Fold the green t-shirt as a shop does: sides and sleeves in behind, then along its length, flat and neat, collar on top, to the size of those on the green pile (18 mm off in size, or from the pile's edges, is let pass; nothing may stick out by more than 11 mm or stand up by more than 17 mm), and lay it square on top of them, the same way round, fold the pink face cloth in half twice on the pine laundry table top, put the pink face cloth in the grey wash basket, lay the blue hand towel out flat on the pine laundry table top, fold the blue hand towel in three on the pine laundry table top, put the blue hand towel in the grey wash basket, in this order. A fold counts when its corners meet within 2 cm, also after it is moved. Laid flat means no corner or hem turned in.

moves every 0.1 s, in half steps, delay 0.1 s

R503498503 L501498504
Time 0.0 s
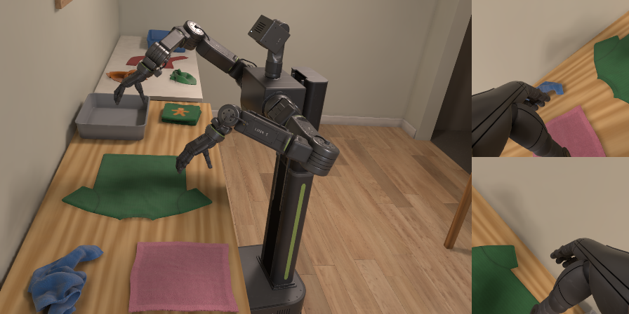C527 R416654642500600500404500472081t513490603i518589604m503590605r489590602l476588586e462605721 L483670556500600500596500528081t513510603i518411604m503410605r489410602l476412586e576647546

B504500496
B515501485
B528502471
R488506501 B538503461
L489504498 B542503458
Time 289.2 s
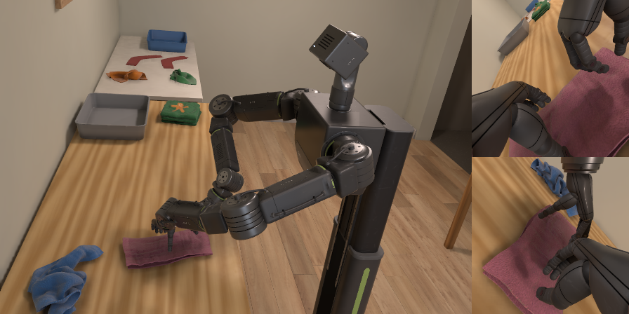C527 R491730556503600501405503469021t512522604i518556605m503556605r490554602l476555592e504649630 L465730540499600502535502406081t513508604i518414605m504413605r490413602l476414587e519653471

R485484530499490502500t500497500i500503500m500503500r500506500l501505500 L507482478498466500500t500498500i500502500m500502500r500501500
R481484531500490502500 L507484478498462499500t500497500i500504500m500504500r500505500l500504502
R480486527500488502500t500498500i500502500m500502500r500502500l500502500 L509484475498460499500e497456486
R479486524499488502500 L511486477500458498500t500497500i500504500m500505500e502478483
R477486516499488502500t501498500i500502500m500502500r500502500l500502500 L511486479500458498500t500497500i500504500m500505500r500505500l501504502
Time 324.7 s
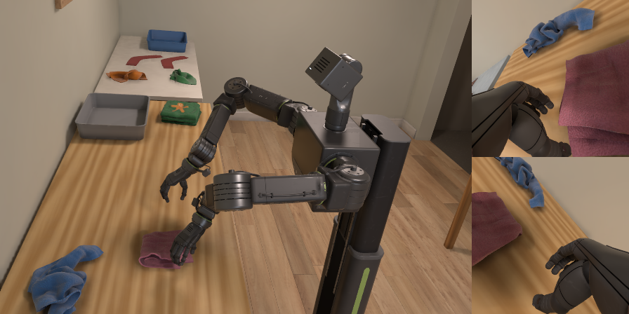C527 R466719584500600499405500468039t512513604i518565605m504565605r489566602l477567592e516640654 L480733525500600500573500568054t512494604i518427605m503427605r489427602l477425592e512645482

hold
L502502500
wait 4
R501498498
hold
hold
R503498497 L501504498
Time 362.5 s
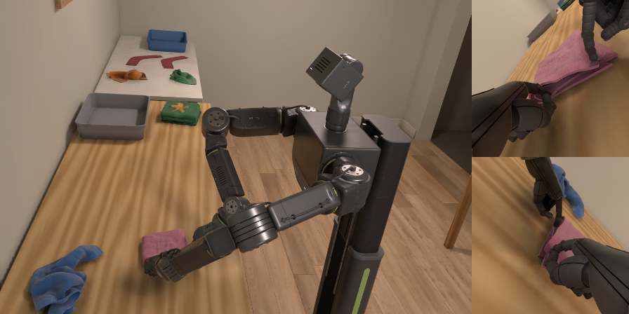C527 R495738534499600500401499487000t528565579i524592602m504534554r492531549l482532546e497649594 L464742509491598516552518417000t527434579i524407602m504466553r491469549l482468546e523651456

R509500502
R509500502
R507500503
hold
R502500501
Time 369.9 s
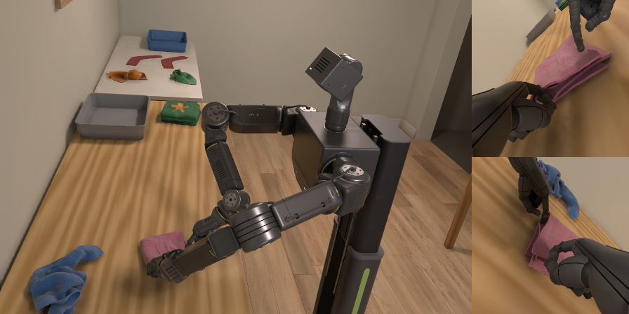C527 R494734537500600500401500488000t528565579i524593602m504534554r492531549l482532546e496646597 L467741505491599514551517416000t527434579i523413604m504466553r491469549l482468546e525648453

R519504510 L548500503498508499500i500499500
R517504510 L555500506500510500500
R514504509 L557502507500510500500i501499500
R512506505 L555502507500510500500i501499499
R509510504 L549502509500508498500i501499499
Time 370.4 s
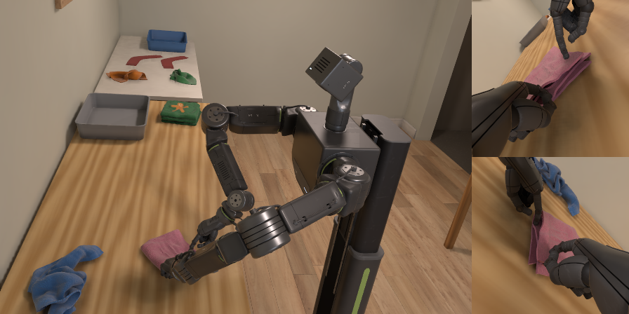C527 R498735539500600500401500488000t528565579i524593602m504534554r492531549l482532546e496647598 L478741506492599514546517413000t527434579i523410603m504466553r491469549l482468546e529647448

R507514504 L541506509500508498500i501499499
R505516505 L535508510
R505518503 L529510512500506500500i501500500
R503518503i500500499 L526510512
R502512501 L516508508
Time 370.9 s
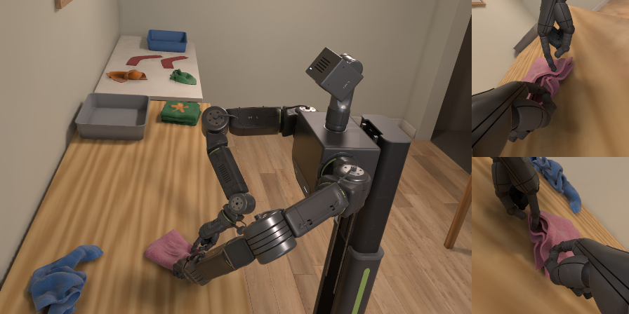C527 R499738539500600500401500488000t528565579i524594602m504534554r492531549l482532546e497649597 L486742508493599515542517411000t527434579i524406601m504466553r491469549l482468546e532648445

Ri500498500
Ri500497501 Li502505502
R500504502
Ri500496502 Li503506503
Li503507503
R501506504i500495502 L503506503
R501510504 L502508508i502508503
R501512504i500494502 L502508508496502499500i502509503
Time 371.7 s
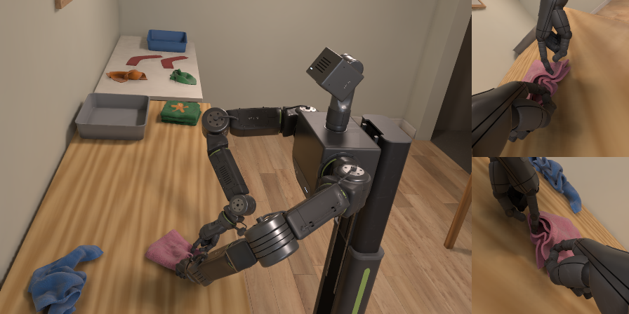C527 R499739539499600500401499488000t528565579i524594601m504534554r492531549l482532546e497650597 L487743508493598516542518411000t527434579i524405601m504466553r491469549l482468546e533649444

R503514503501500496500i499494502 L500508510
L500508510i502509503
R500512502i499493503
Ri499492504 L500510508i502508503
Ri499491504 L500510510
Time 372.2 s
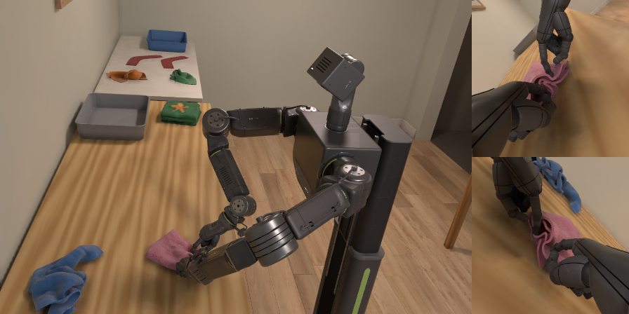C527 R499739539498600499401498488000t528565579i525595600m504534554r492531549l482532546e497651597 L487742510492598516541518411000t527434579i524407602m504466553r491469549l482468546e532649445

R500512500 L500510510
R500512498i499491503 L500512510
R499512496i500491503 L500512510495502497500
R499512494i501491503 L500512510i502505501
R498512492i502491503 L500512510
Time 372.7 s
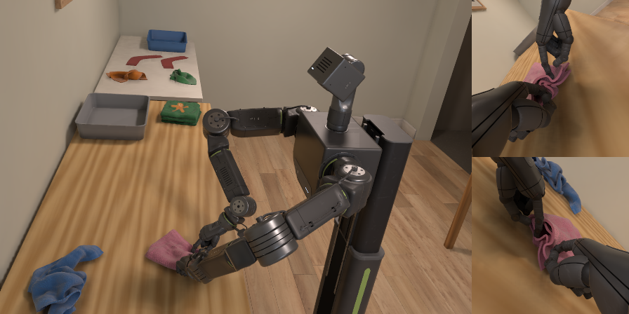C527 R499739538498600499401498489000t528565579i522594602m504534554r492531549l482532546e497651596 L487742511492598517541518411000t527434579i524410603m504466553r491469549l482468546e532650445

R498512492i503491503 L500512510i503503501
R499512494i504491503 Li503502501
Ri506491503
Li503501500
Ri507492502 Li504500500
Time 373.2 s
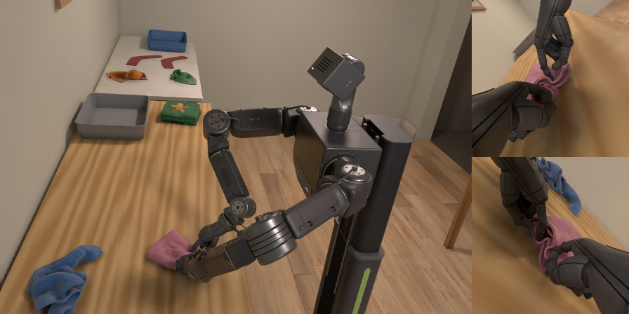C527 R498739537497600499401497490000t528565579i520592602m504534554r492531549l482532546e497651595 L487742512493598517541519411000t527434579i523411603m504466553r491469549l482468546e531650446

Ri508492502 Li504499500
Ri509492502 Li504499500
R502506501i509492502 L500508502i503499500
R505502503i509492502 L501504498
R505502503i509493502 L501504494i503499499
R505502503 L500504492i503499499
L498504490i502500500
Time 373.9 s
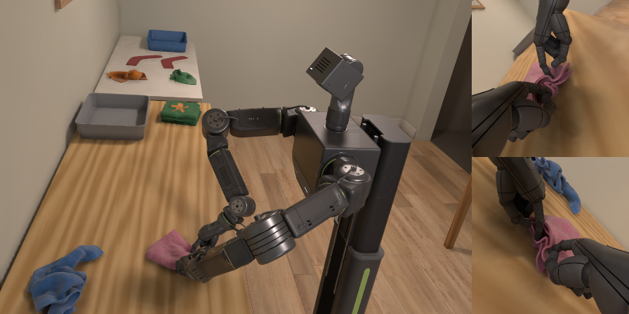C527 R498739538498600499401498490000t528565579i526591602m504534554r492531549l482532546e497651596 L487742511493598516541517410000t527434579i526407602m504466553r491469549l482468546e531649445

Ri504494502 L497504488i501501501
R504504499i502495502 L493504487i499502501
L491504488
R504504499i500496501 L487504487i497505502
R502504500 L483504488
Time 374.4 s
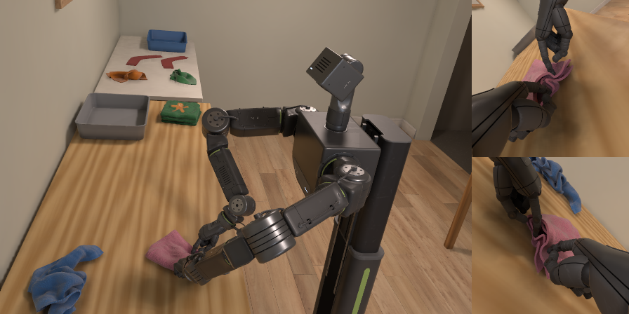C527 R499738538499600500401499489000t528565579i528590603m504534554r492531549l482532546e497650596 L486743508494599516540517410000t527434579i528404600m504466553r491469549l482468546e531648445

Ri499496501 L481504490i496507503
R502502500i498496501 L480504492
Ri498497501 L478504495496496501500i496508503
R502504501i498497501 L477504499496494501500i496508503
Ri498497501 L476502504496492499500i495509503
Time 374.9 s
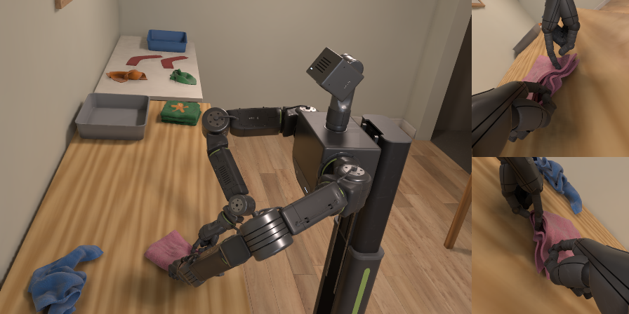C527 R499738538500600500401500489000t528565579i526591602m504534554r492531549l482532546e497650596 L482743506493599515541517410000t527434579i526405601m504466553r491469549l482468546e530648447

R502504501501500498500i498497501 L477502506496492499500i495509503
Ri498497501 L477502506496492499500
Ri497497501 L479502505496492501500i496508503
L481502509
L484502510496494499500
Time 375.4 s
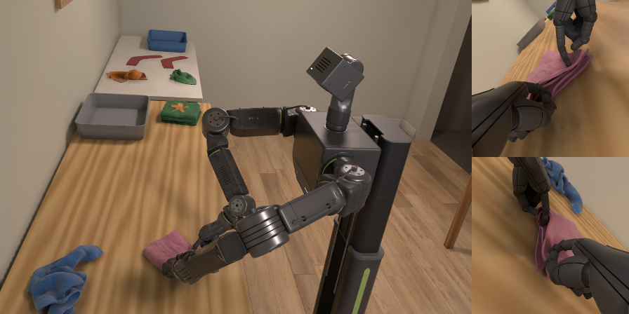C527 R499738538500600500401500488000t528565579i525592602m504534554r492531549l482532546e497650596 L477742507493599515545516412000t527434579i524409602m504466553r491469549l482468546e528648449

L486502510496494499500i497505502
L486502510496492499500i497503501
L488502509i497502501
Ri498495502 L488502509496494501500i497501501
L490502511i498500500
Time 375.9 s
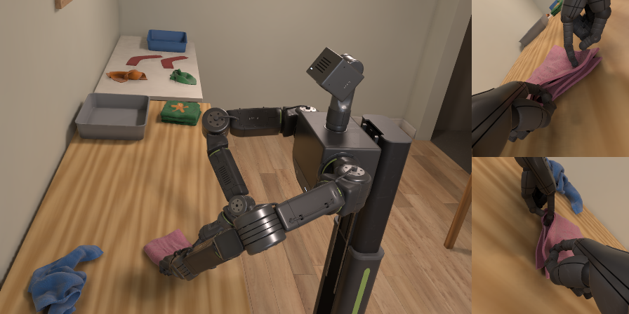C527 R499738538500600500401500488000t528565579i524593601m504534554r492531549l482532546e497650596 L475741509492599514548516414000t527434579i523412603m504466553r491469549l482468546e527648451

R501504504 L492502510498496500500i498499500
L494502508498496499500
Ri498494502 Li498498500
Li499499499
Li499499499
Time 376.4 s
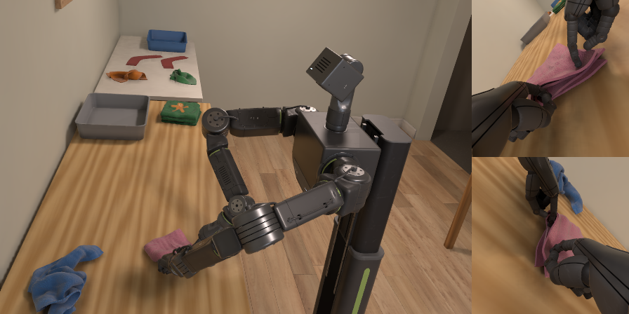C527 R499738538500600500401500488000t528565579i524593601m504534554r492531549l482532546e497650596 L474741511492599513550515415000t527434579i523409603m504466553r491469549l482468546e526648452

Ri499494503
Li499499500
Ri499493503 L500498500
L501492496
Ri499494502 L504488491
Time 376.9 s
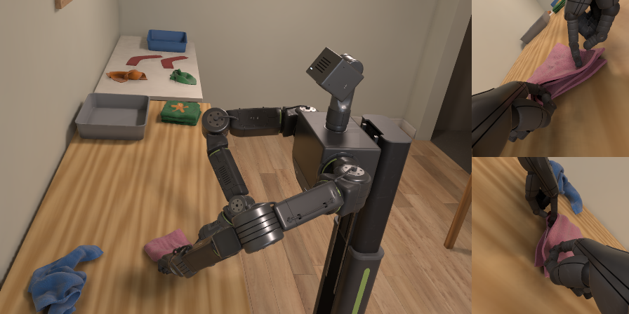C527 R499738538500600500401500488000t528565579i524593602m504534554r492531549l482532546e497650596 L474741511492599513550515415000t527434579i523407602m504466553r491469549l482468546e526648452

L506488482500500502500i500501500
Ri498494501 L509492477
L510494471502502501500i501500500
L512494471502504501500
L518496479502506501500i501500500
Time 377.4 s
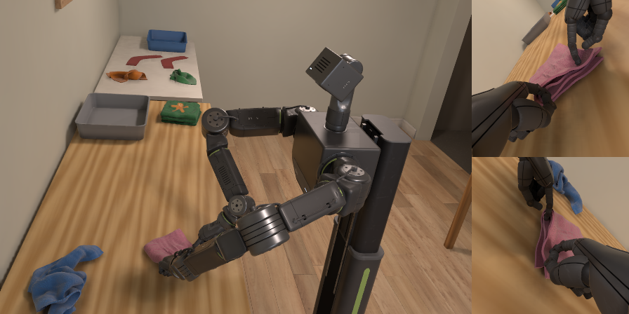C527 R499738538500600500401500488000t528565579i524592602m504534554r492531549l482532546e497650596 L475740506491599514549516414000t527434579i523408602m504466553r491469549l482468546e528646449

Ri499494502 L524496490500510500500
L536498498500512500500
L544498502500514500500
L548500505500514500500
L547500507500514498500
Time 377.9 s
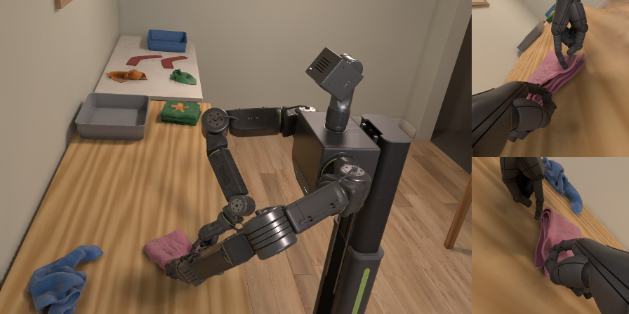C527 R499738538500600500401500488000t528565579i524592602m504534554r492531549l482532546e497650596 L482739503492599515542517411000t527434579i524408602m504466553r491469549l482468546e532645445

Ri499494502 L542500513500512498500
L537502516500510500500
L533504519500508500500
L529504520
L525504521500504500500
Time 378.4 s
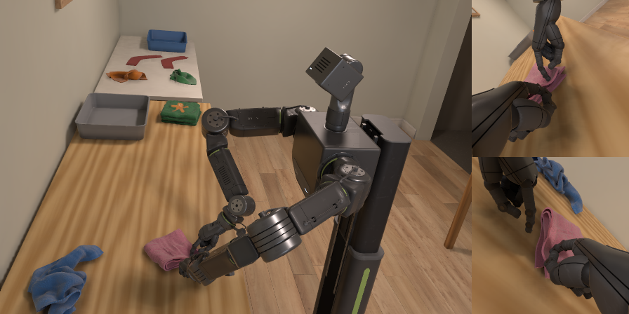C527 R499738538500600500401500489000t528565579i524592602m504534554r492531549l482532546e497650596 L491740506493599516534517408000t527434579i524408602m504466553r491469549l482468546e534645443

L522506522500504500500
L519506520
L517504519
Ri499494503
hold
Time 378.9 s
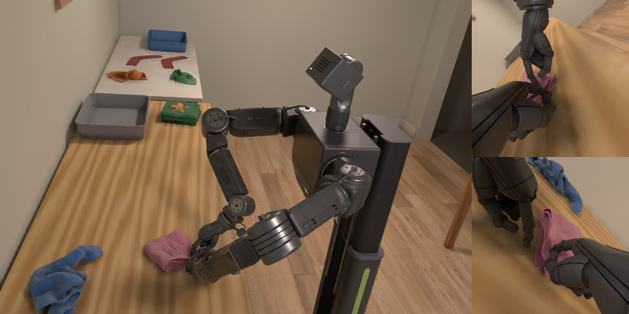C527 R499738538500600500401500489000t528565579i524592602m504534554r492531549l482532546e497650596 L495741510494599516533517407000t527434579i524408602m504466553r491469549l482468546e534646443

hold
hold
R501498504
R501492504i499494501
R500484502i499495501
R502480501
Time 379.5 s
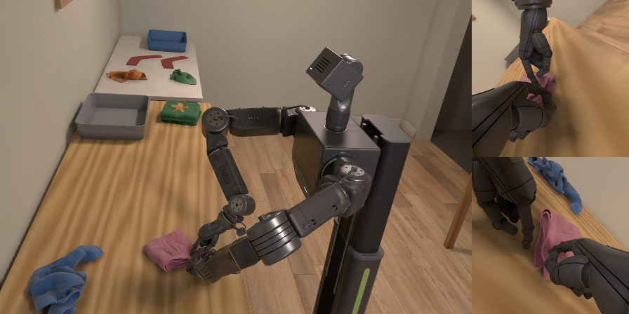C527 R499738538500600500401500489000t528565579i524591603m504534554r492531549l482532546e497650596 L495741510494599516533517407000t527434579i524408602m504466553r491469549l482468546e534647443

R503476505
R506474509i501500500
R507476513i501503499
R506478517i501504499
R506482517i500504499
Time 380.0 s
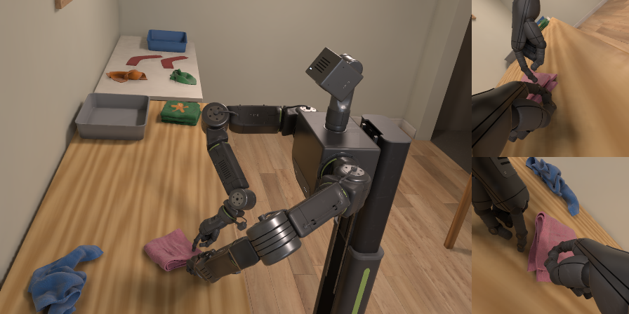C527 R499733539501600500401501488000t528565579i524588603m504534554r492531549l482532546e496646598 L495741510494599516533517407000t527434579i524408602m504466553r491469549l482468546e534647443

R506486517
R507492511
hold
hold
hold
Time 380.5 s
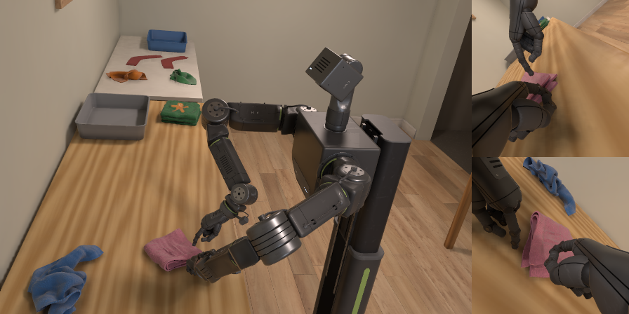C527 R500730541501600500401501489000t528565579i524592602m504534554r492531549l482532546e496644600 L495741510494599516533517407000t527434579i524408602m504466553r491469549l482468546e534647443

R505502505 L503500503500502500500
R510504508 L505500503
R515506511 L505500503
R517508512500498500500 L505500505
R517512512 L506500507
R517514512 L508500508
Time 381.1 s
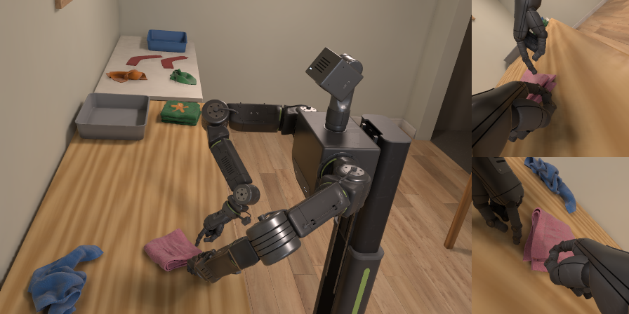C527 R503732543501600500401501488000t528565579i524592602m504534554r492531549l482532546e496645601 L496741511494599516532517407000t527434579i524408602m504466553r491469549l482468546e534647443

R517518512 L508500508
R515518511 L509502510
R512520507 L509502510500502500500
R510520506 L507504513
R507520504 L507504513
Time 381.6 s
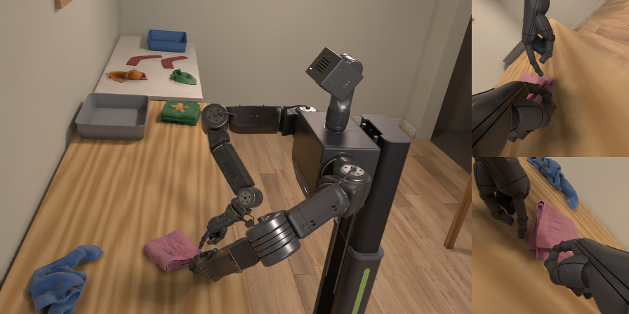C527 R505736545501600500401501488000t528565579i524592602m504534554r492531549l482532546e496648601 L497742513494599516531517407000t527434579i524408602m504466553r491469549l482468546e534648443

R505518503 L507504513
R503516503 L507504513
R502514501 L505504511
R502510501
hold
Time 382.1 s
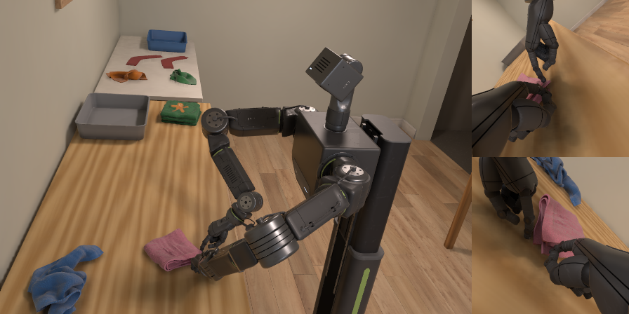C527 R506740545501600500401501488000t528565579i524592602m504534554r492531549l482532546e497652600 L498743515494599516531517406000t527434579i524408602m504466553r491469549l482468546e533649444

hold
hold
L501498504
L497498505
L496498507i500499500
Ri501499500
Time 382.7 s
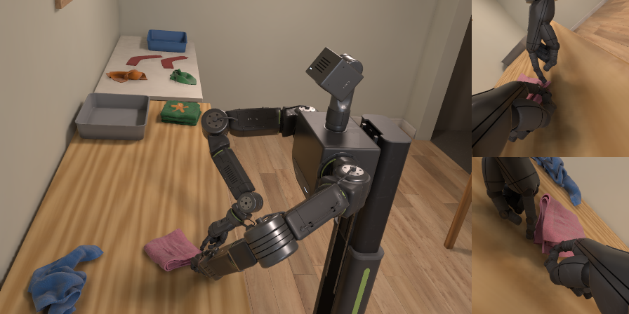C527 R506740545501600500401501488000t528565579i524593602m504534554r492531549l482532546e497652600 L498743516494599516531517406000t527434579i524408602m504466553r491469549l482468546e533650444

L497500507
R502502500 L497500505i500501500
Ri500499500 L497498507
R501500498 L497498507i500500499
R501500498 L497498507i500500499
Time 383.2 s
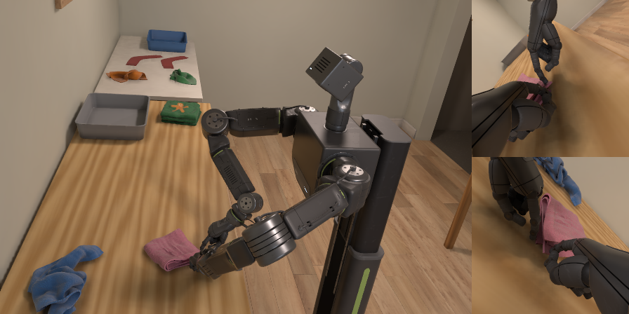C527 R506740545501600500401501488000t528565579i524593602m504534554r492531549l482532546e497652600 L497743517494599516531517406000t527434579i524408602m504466553r491469549l482468546e532650445

R503500497500500500500 L497500507i500499500
R503500495 L497498507
R504500493 L497498507i500500501
R504500493 L497498507
R504500493 L497500507
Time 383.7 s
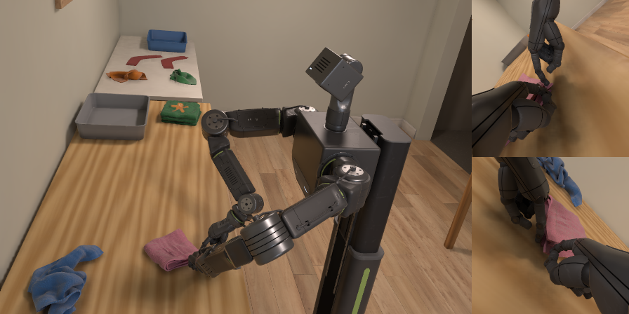C527 R506740544500600500401501488000t528565579i524593601m504534554r492531549l482532546e497653598 L496743518494599516531517406000t527434579i524407602m504466553r491469549l482468546e531650446

Ri501498501
hold
L500498502
Li499500499
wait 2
R502494501
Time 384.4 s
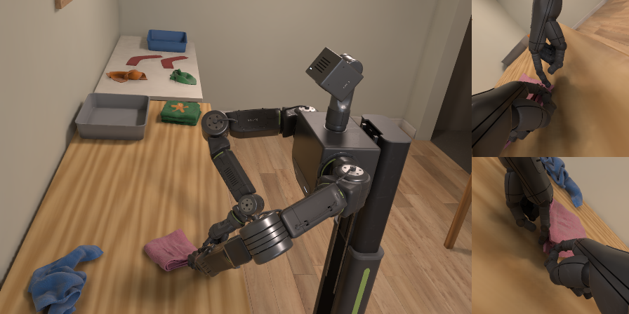C527 R507740543500600500401500488000t528565579i524593602m504534554r492531549l482532546e497653598 L495743519494599516531517406000t527434579i524408602m504466553r491469549l482468546e530650447

R503488503 Li500499500
R503480503
R501476504e500478498 L504498499
R499474504i499501500 L510496491
R499472504 L514494482
